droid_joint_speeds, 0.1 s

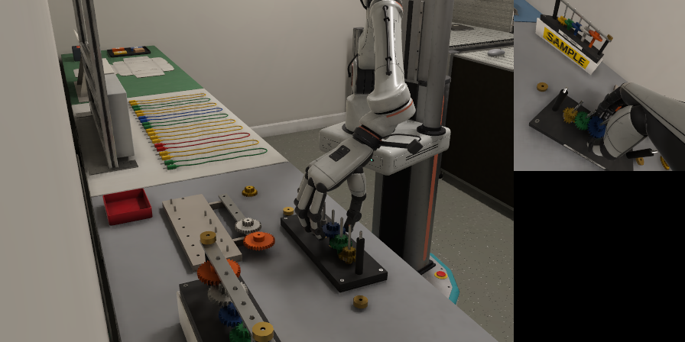R joints -44 31 94 -64 54 80, 616 376 867, 2 -1 -100, 95 -31 3, 52, tips 22 30 177, 30 103 178, 6 104 178, -17 100 173, -39 103 155. Torso joints 459. Base. Camera 1369 1073 1452, -56 -72 -40, -78 63 -3

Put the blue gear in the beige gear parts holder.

[0.00, 0.02, 0.00, -0.01, -0.02, 0.03, 0.74, 0.000, 0.000, 0.000, 0.000, 0.000, 0.000, 0.000, 0.000, 0.000, 0.000, 0.000, 0.000, 0.000, 0.000, 0.000, -0.001, 0.000, 0.000, 0.00]
